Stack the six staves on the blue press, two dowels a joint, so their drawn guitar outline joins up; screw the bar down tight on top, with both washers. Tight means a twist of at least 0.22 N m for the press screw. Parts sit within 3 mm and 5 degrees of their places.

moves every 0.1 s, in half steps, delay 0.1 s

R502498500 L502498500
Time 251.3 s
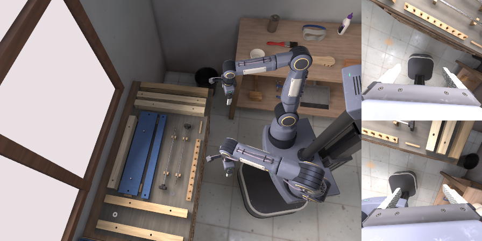C563 R539805441500600500486500599110e616731438 L530812342500600500486500599110e596734305

R502494500 L502494498
R502482498e500482500 L502482498e500484500
R504464497e500466500 L504466499e500466500
R504450499e500456500 L504452499e500456500
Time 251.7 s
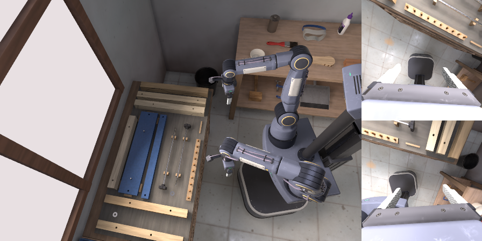C563 R539802441500600500486500599110e616730438 L530810342500600500486500599110e596733305

R504446499e500456500 L504446499e502456500
R502450498e500458500 L502448498e500458500
R502456498e498458500 L502456498e498458500
R502458498e498458500 L502458500e498458500
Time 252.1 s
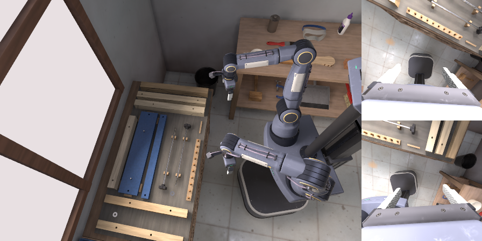C563 R539792441500600500486500599110e616721438 L530799342500600500486500599110e597724305

R502456500e498456500 L502458500e498456500
R502460500e498456500 L502460500e498458500
R504468497e498456500 L502468498e496458501
R504484497e498474500
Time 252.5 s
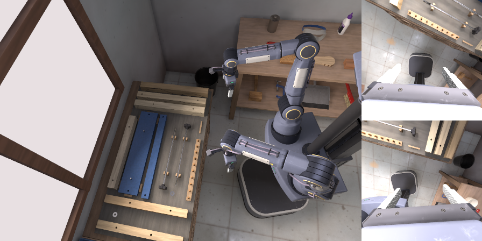C563 R539783441500600500486500599110e616712438 L530791342500600500486500599110e596715305

hold
R502498500
hold
L504496499
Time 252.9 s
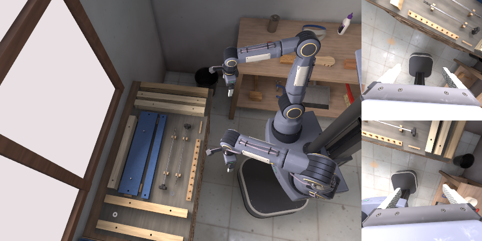C563 R539783441500600500486500599110e616709438 L530790342500600500486500599110e596712305

hold
B501501497
B502502491
B504503484
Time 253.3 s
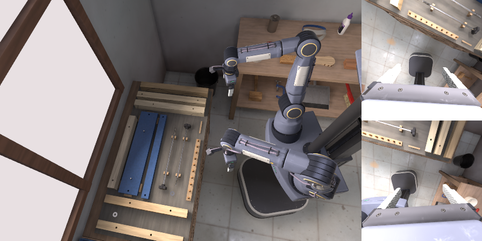C563 R539782442500600500487500599110e616709438 L529790343500600500486500599110e596712305

B506504476
B508505469
B510507462
B511508456
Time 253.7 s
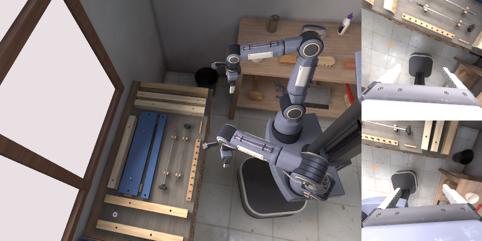C563 R543783447500600500494500600110e619709437 L526790349500600500494500600110e590712306

B513509449
B514510444
B516511437
B517511434
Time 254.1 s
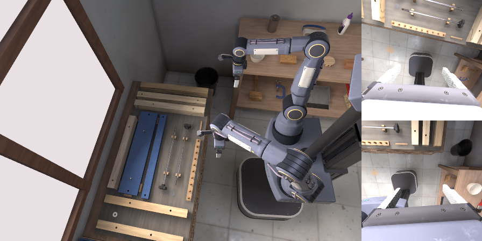C563 R552783456500600500509500600110e625709435 L520790362500600500509500600110e578712309

B519512428
B520513424
B520514422
B521514418
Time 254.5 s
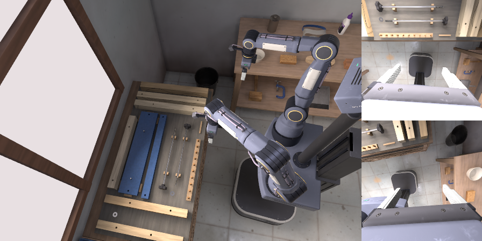C563 R567783466500600500530500595110e633709431 L515790381500600500530500595110e561712318

B522514417
B523515414
B523515413
B523515410
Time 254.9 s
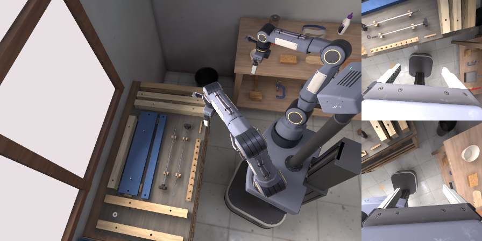C563 R586783474500600500553500585110e642709424 L515790404500600500553500585110e544712331

B523515413
B523515413
B522514417
B522514416
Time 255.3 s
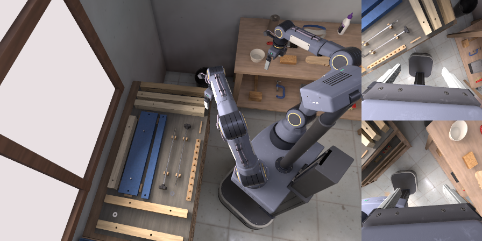C563 R607782477500600500573500569110e648709414 L521790427500600500572500569110e531712349

B521513420
B520513421
B519513427
B518512431
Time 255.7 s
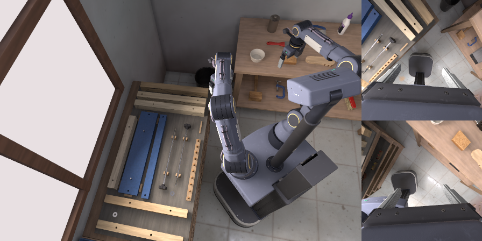C563 R627783475500600500587500550110e652709404 L532790446500600500587500550110e523712369

B516511437
B515510441
B513509448
B512509452
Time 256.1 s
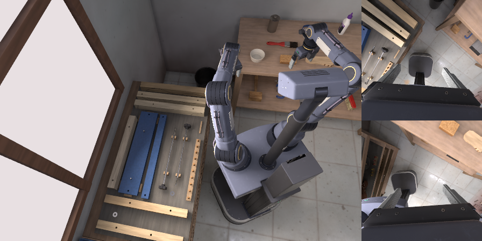C563 R642782470500600500594500534110e654709395 L543790459500600500594500534110e520712385

B510507460
B509506467
B507505474
B505504480
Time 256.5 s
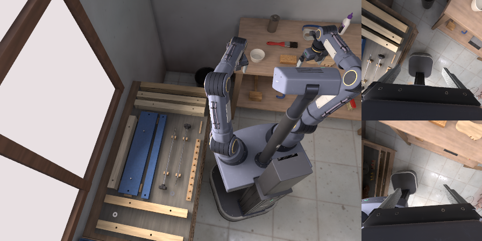C563 R650782466500600500597500523110e654709389 L551790466500600500597500523110e519712396

B503502487
hold
hold
hold
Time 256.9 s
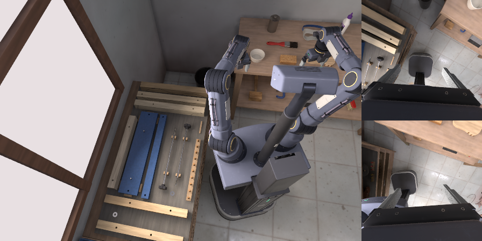C563 R652782464500600500598500520110e653709387 L553790468500600500598500520110e520712400

E502500
E514501
E537503
E568505
E600507
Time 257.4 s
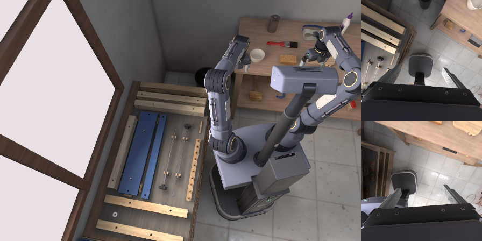C563 R652782464500600500598500520110e653709387 L553790468500600500598500520110e520712400

E628508
E649510
E661511
E664511
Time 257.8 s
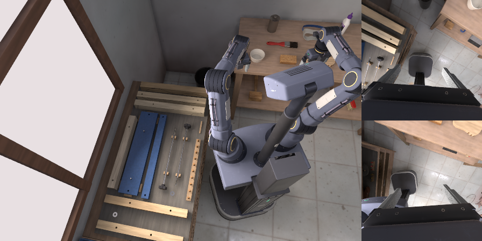C563 R652782464500600500598500520110e653709387 L553790468500600500598500520110e520712399

E656510
E642509
E619508
E589506
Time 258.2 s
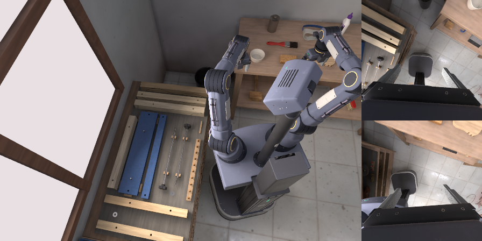C563 R652782464500600500598500520110e653709387 L553790468500600500598500520110e520712399

E554504
hold
hold
hold
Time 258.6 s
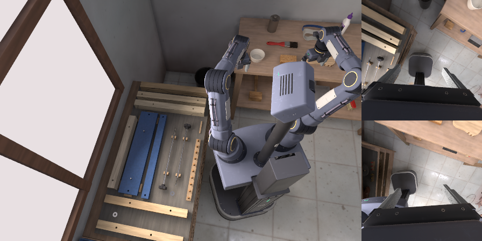C563 R652782464500600500598500520110e653709387 L553790468500600500598500520110e520712399

hold
hold
hold
L482504489500496500460
L464510481500492500460
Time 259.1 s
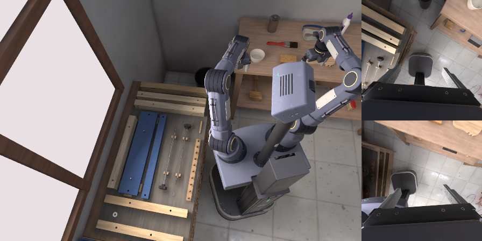C563 R652782464500600500598500520110e653709387 L553790468500600500598500520110e520712399

L441518469500488500460
L423524462500484500500
L410530454500480500500
L403532453500478500466
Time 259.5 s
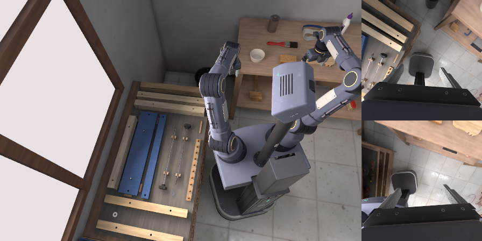C563 R652782464500600500598500520110e653709387 L540795461500600500595500530087e514710394

L401532452500478500500
L401532450500478500500
L403532450500478500500
L403532451500478500500
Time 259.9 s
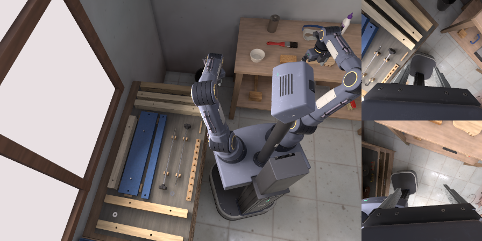C563 R652782464500600500598500520110e653709388 L519802452500600500589500545061e506708384

L405532451500478500500
L401532450500476502500
L401532452500478502500
L401532452500478500500
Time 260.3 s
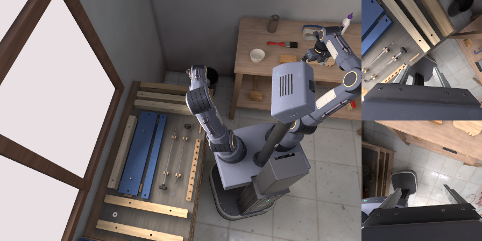C563 R652782464500600500598500520110e653709388 L499809442500600500581500559061e500708376

L403532451500478500500
L405532451500478500500
L403532451498478502500
L403532453500478502500
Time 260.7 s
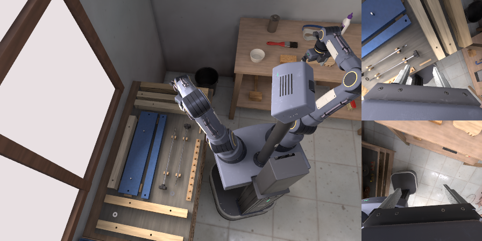C563 R652782464500600500598500520110e653709388 L478816432501600500570499571061e497709373

L403532451500478500500
L403532451500478500500
L405530453500478502500
L403532451500478502500
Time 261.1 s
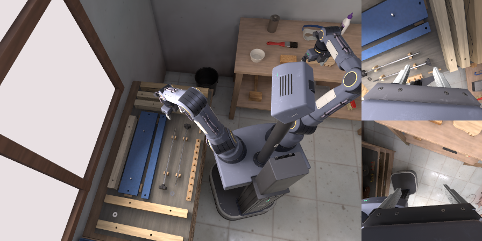C563 R652782464500600500598500520110e653709388 L457823422501600500558499581061e494711376

L403532451500478502500
L403532451500478500500
L403532451500478500500
L405532451500478502500
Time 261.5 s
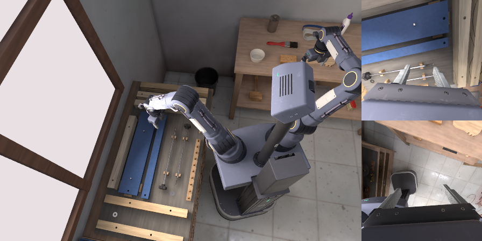C563 R652782464500600500598500520110e653709388 L437830413501600500544500590061e486716383

L405532451500478502500
L403532451500478502500
L410530456500478502500
L419528459500480500500
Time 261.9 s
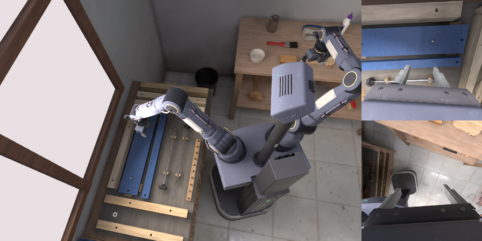C563 R652782464500600500598500520110e653709388 L416837403500600500529500596061e475725388

L437520467500486500500
L455514476500490502500
L477506486500494502500
hold
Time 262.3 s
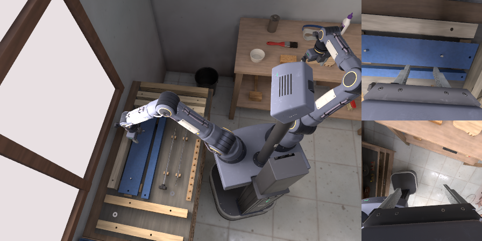C563 R652782464500600500598500520110e653709388 L404842397500600500520500598061e466734389

hold
hold
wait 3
L504496497
hold
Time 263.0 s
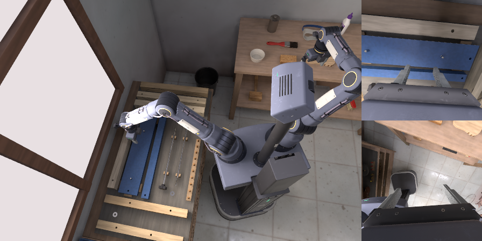C563 R652782464500600500598500520110e653709388 L404842397500600500519500598061e465735389

hold
hold
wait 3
L514498511
L528498527500500498500
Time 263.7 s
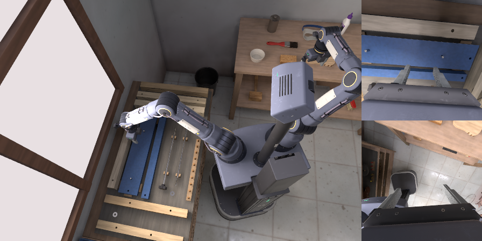C563 R652782464500600500598500520110e653709388 L404841397500600500519500598061e465735388

L549498552499500496500
L566498569499500494500
L579498581499500494500
L581498582499500494500
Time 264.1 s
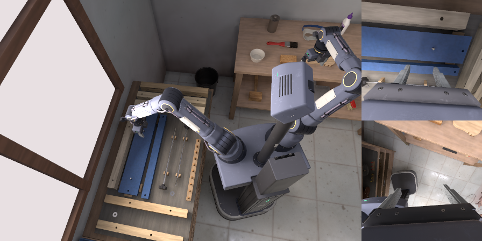C563 R652782464500600500598500520110e653709388 L415841409503600499519500598061e469732392

L581500584499500494500
L582500586498500492500
L579500584498500492500
L579500583501500494500
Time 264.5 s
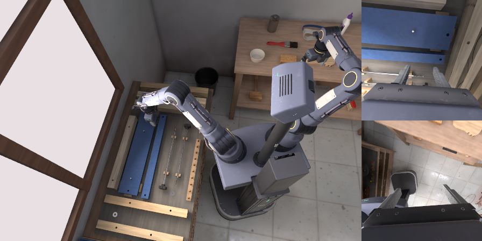C563 R652782464500600500598500520110e653709388 L432842427508600498519500598061e477729399

L581500584501500494500
L581500584498500492500
L582500586498500492500
L579500584499500494500
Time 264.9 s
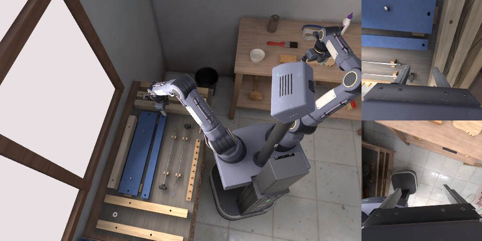C563 R652782464500600500598500520110e653709387 L449842445513599497519500598061e483730407

L579500583499500494500
L579500584500500492500
L577500581500500492500
L572498576
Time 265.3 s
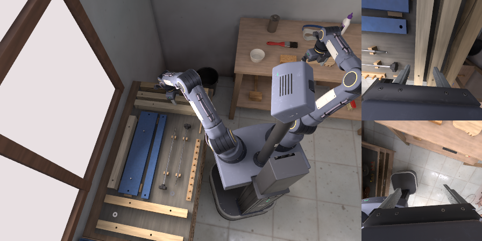C563 R652782464500600500598500520110e653709387 L465842463518598497519500598061e489732416

L556498558499500496500
L538500539
L517500515
L505498503
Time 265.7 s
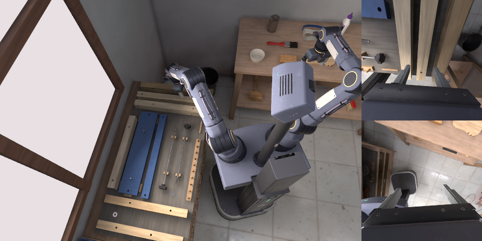C563 R652782464500600500598500520110e653709387 L476842474520598496519501598061e494736423

hold
hold
hold
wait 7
L486504501500500502500e502508508
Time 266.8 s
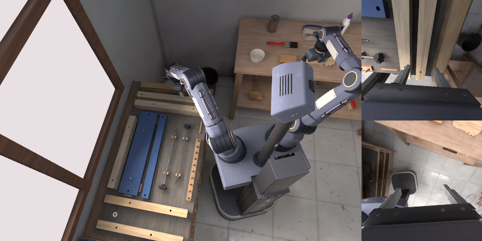C563 R652782464500600500598500520110e653709387 L476842474520598496519500598061e495736423

L468510504501500506500e498514513
L441520509503500514500e493524516
L418528516506500519500e485534519
L407538516504500522500
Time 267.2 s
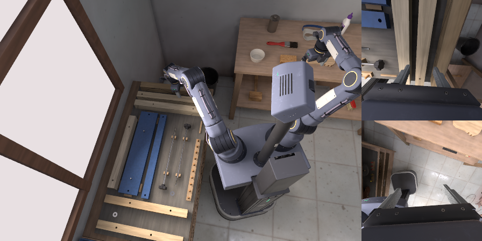C563 R652783464500600500598500520110e653708387 L467845476513599497519500598061e494739425

L416544516504500520500
L439556510503500516500
L462564505504500509500
L486566501
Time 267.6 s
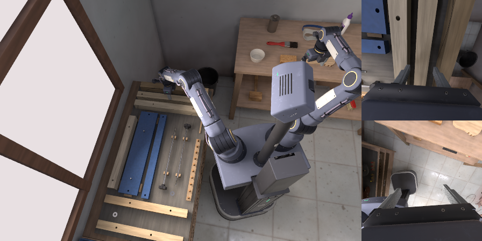C563 R652782464500600500598500520110e653708387 L452856479501600499519500598061e490749430

L496562499
L502550500
L502536500
L502518500
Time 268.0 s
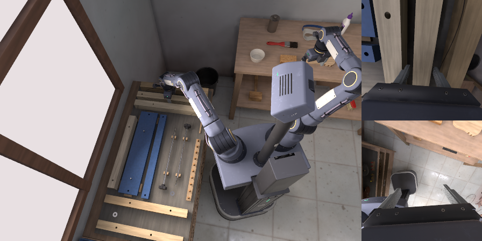C563 R652782464500600500598500520110e653708387 L450868479501600500519500598061e488757433

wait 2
L500498498500500500460
L500498498500500500460
L500498498500500500460
hold
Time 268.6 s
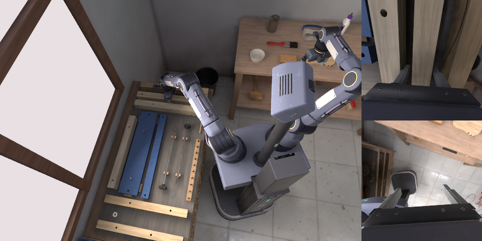C563 R652782464500600500598500520110e653708387 L450870479500600500519500598060e487759433

L502498498500500500460
L502498498500500500490
L502498498500500500490
L502498498500500500490
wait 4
L502484498
L502466498
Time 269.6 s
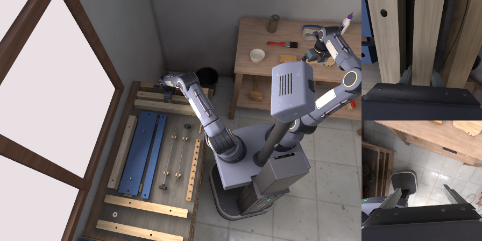C563 R652782464500600500598500520110e653708387 L450870479501600500519500598044e487759433

L498438500
L500418500
L500428500
L500450500
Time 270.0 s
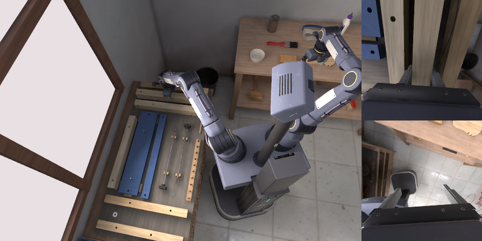C563 R652782464500600500598500520110e653708387 L450860479501600500519500598044e489752431

L500474498
hold
hold
hold
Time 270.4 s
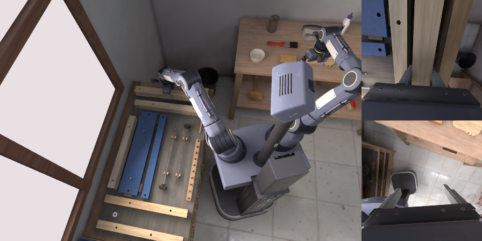C563 R652782464500600500598500520110e653708387 L450854479501600500519500598044e490749429

hold
hold
L502494500
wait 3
L495484487500496502500
L486476472500488502500
L474476450500476500500
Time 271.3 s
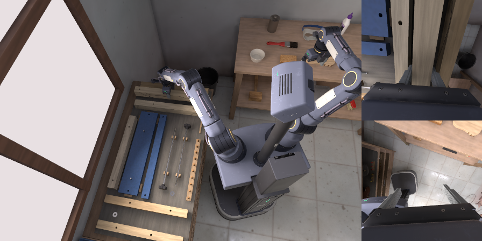C563 R652782465500600500598500520110e653708387 L450852478500600500517500599044e490748429

L464484432500468498500
L456490419500464500500
L455492417500462500500
L458492419500462500500
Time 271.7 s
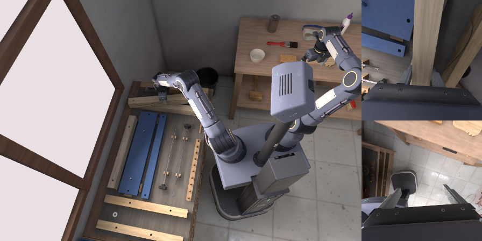C563 R652782464500600500598500520110e653708387 L442850464500600500493500600044e487742423

L457492417500462500500
L458492419500462500500
L458494419498462500500
L458494419498462500500
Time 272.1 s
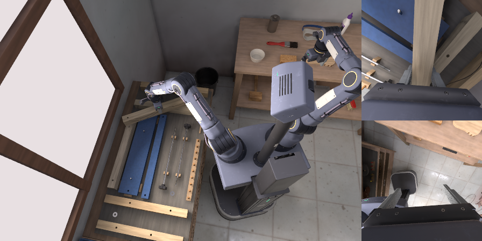C563 R652782464500600500598500520110e653708387 L433850447501600500465500594044e483738417

L457492417500462502500
L457492417500462502500
L458492419500462500500
L458494420500462500500
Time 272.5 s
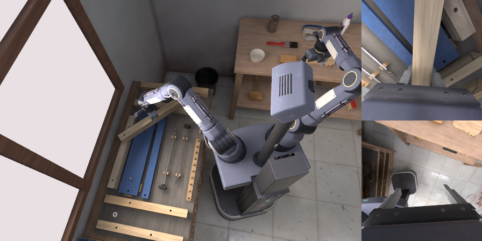C563 R652782464500600500598500520110e653708387 L424849430500600500440500580044e478737411

L455494417500462500500
L457494417498462500500
L458492419498462500500
L458492420498462502500
